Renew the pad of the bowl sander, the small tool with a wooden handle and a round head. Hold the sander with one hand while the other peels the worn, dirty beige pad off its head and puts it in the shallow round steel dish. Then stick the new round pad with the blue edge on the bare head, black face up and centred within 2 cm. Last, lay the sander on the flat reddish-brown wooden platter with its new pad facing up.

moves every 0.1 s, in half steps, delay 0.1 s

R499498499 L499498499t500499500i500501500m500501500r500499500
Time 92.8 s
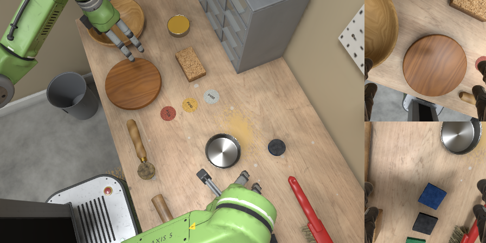C571 R512658255501599514575490565126t518426647i518574647m482574647r482426647e442616217 L442658366514599501571490431126t518574647i518426647m482426647r482574647e381621314

R494498500500490497500t500501500i500499500m500499500r500501500 L499498493500504500500t500498501i500504501m500504501r500496501
R489498502502476496500t500508503i500489504m500489504r500511504 L499498487501510499500t500491503i500513504m500513504r500487504
R479496506502452490500t500502500i500498500m500498500r500502500 L499498476503522497500t500495500i500505500m500505500r500495500
R469494510502424484500t500504499i500496499m500496499r500504499 L501500463504534496500
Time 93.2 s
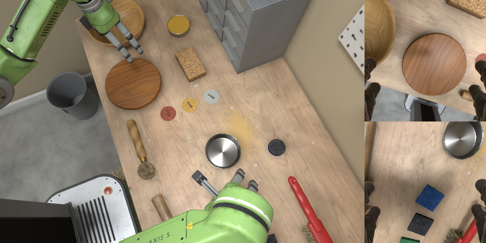C571 R510657256502599515561487578121t518431648i518568649m482568649r482432649e440616217 L442658364515599500565490425117t518567649i518435649m482435649r482565649e380622312

R461494514503404480500t500506498i500495498m500495498r500505498 L501500455506540497500t500500498i500499498m500499498r500501498
R458494517502394479500t500506501i500492502m500492502r500508502 L502500449506544497500t500498499i500501499m500501499r500499499
R458494517499392476500t500499500i500500499m500500499r500500499e463496496 L503500451504546496500t500497499i500503499m500503499r500497499
R460494519499392473500t500502500i500497499m500497499r500503499e463502496 L503500451504546496500t500495500i500504500m500504500r500496500
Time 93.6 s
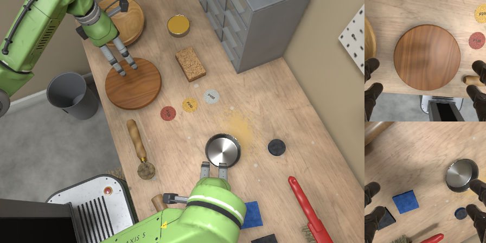C571 R502656259505598519489482598112t518435648i518563648m482563648r482437648e432617216 L443658354518598499538493408114t518566647i518435647m482435647r482565647e377625307

R458494520499390473500t500508499i500493498m500493498r500507498e465514495 L503500451506546497500t500496500i500504500m500504500r500496500
R457494518497392473500t500505501i500495501m500495501r500505501 L503500451504546499500t500496500i500504500m500504500r500496500
R457492518495392472500t500512501i500483502m500483502r500517502 L504500452503546497500i500504500m500504500r500496500
R458494517494392470500t500501500i500497500m500497500r500503500 L503500451504546496500t500497500i500504500m500504500r500496500
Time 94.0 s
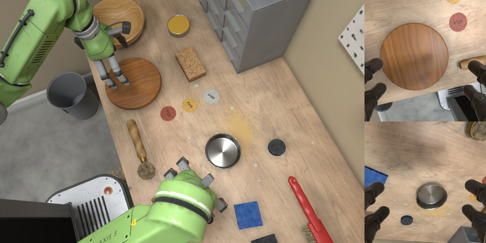C571 R494655264509597523419494559099t518441648i518557648m482557648r482444648e424619214 L444658343519598497505496400105t518561646i518440647m482440647r482560647e375627303

R457496518491392467500t500506499i500493499m500493499r500507499 L503500451504546496500i500504500m500504500r500496500
R457494518491394467500t500506498i500500498m500500498r500500498 L503500451504546496500t500497500i500504500m500504500r500496500
R457494518488394467500t500509499i500498499m500498499r500502499 L503500451504546496500t500492500i500504500m500504500r500496500e496514487
R460494519485394467500t500508500i500496500m500496500r500504500 L503502451506544497500t500496500i500504500m500504500r500496500e498514489
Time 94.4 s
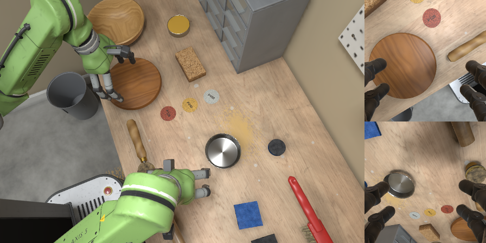C571 R485654268514596525403518483084t518451646i518550647m482550647r482450647e416620213 L445659333521598494470501404096t518556647i518444647m482444647r482556647e373630299

R458494520484394466500t500507500i500495500m500495500r500505500 L504500452506544497500t500492500i500504500m500504500r500496500e498510489
R458494520483396467500t500501500i500495500m500495500r500505500e483506497 L503500451503546497500t500493500i500505500m500505500r500495500e498508489
R457496518481396465500t500499500i500495500m500495500r500505500 L503502451503546497500t500491500i500505500m500505500r500495500
R457494518480396467500t500499500i500496500m500496500r500504500 L503502451504546496500i500505500m500505500r500495500
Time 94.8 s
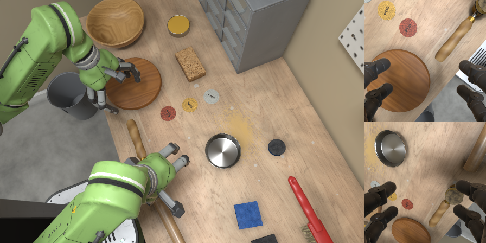C571 R476653273519595525450531419074t518455647i518545647m482545647r482455647e409623211 L446659322520598491440505420082t518547647i518449647m482449647r482551647e372632297

R457494518477396467500t500502500 L504498449504546496500t500494500i500505500m500505500r500495500
R457494518476396465500t500504500 L504500449504546496500i500505500m500505500r500495500
R460494519474398467500t500506500i500491499m500491499r500509499 L503500453506544497500t500496500i500505500m500505500r500495500
R461494517474404469500t500510499i500483498m500483498r500517498 L501500455504542499500t500502500i500505500m500505500r500495500
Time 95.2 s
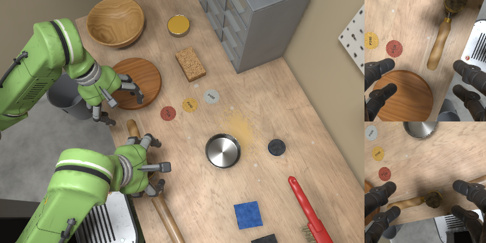C571 R467652277524594524537514408064t518459647i518539646m482539646r482461646e404625210 L447659311519598489415510448069t518541647i518456647m482456647r482544647e371633295

R468494513480422475500t500501500i500501500m500501500r500499500 L503500462503536497500t500499500i500505500m500505500r500495500
R478496509486446483500t500497500 L502500473501524499500t500495500i500507500m500507500r500493500
R487498504492470491500 L500498486501514499500t500488498i500514498m500514498r500486498
Lt500498500i500504500m500504500r500496500
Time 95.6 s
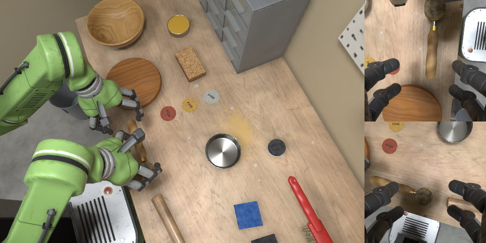C571 R463651279527593524567500426066t518459646i518541647m482541647r482459647e402625210 L448659306518598487408512462057t518537646i518463646m482463646r482537646e371634294

L499500499t500503500i500497500m500497500r500503500
L499500499
hold
hold
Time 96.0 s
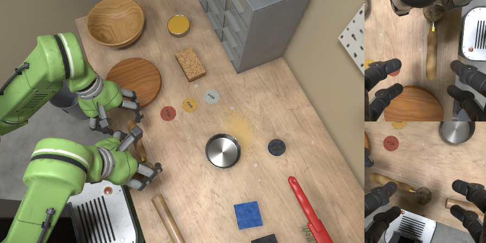C571 R463651279526593524567500426068t518458646i518542647m482542647r482458647e402625210 L448659306518597487408512463063t518539646i518460646m482460646r482540646e371634294

L497498497
R497498497
L497498497
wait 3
R497502500e501508501 L497502500
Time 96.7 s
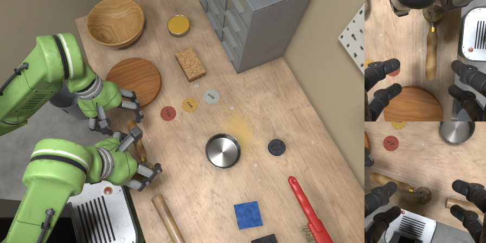C571 R463651279526593524567500426068t518458646i518542647m482542647r482458647e402625210 L448659306518597487408512463063t518539646i518460646m482460646r482540646e371634294

R497514500e503522503 L497514500e500516500
R499530499e501536501 L499532499e500532500
R499544499e500546500 L499546499e500546500
R499554499e499552499 L499554499e500554500
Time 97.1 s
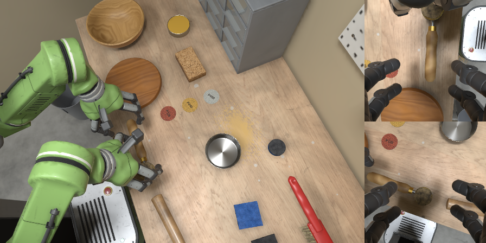C571 R463657279526593524567500426068t518458646i518542647m482542647r482458647e402632210 L448666306518598487408512463063t518539646i518460646m482460646r482540646e371640294

R499558499e499552499 L499556499e500556500
R499552499e499548499 L499550499e500550500
R499542499e500544500 L499542499e500544500
R499538499e500542500 L497540500e500542500
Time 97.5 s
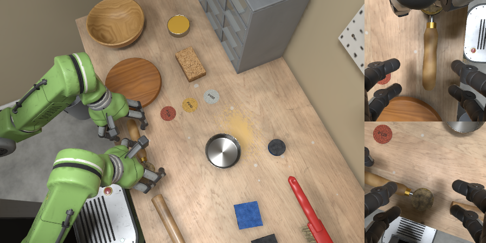C571 R463669279526593524567500426068t518458646i518542647m482542647r482458647e402643210 L448677306518597487408512463063t518539646i518460646m482460646r482540646e371651294

R499540499e500544500 L497540500e500542500
R499534499e501540501 L499534499e501538501
R499520499e501530504 L499520499e504526502
Le503512503
